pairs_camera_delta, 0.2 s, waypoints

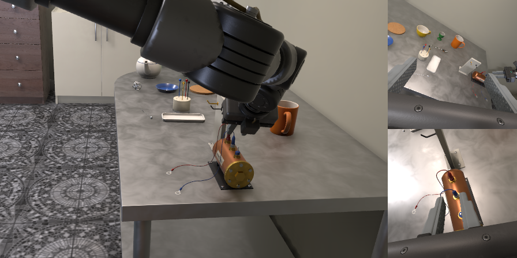R 101 1 989, -17 39 90, 98 8 15, 24. L -337 -416 1203, 87 39 29, 28 9 -96, 110. Camera 1298, 8 -92 -37

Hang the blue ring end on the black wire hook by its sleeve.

R: position x=-9 y=-6 z=-14 rotation rx=-2.6 ry=+6.6 rz=+12.7 | L: position x=+0 y=+0 z=+0 rotation rx=+0.0 ry=-0.2 rz=-0.1
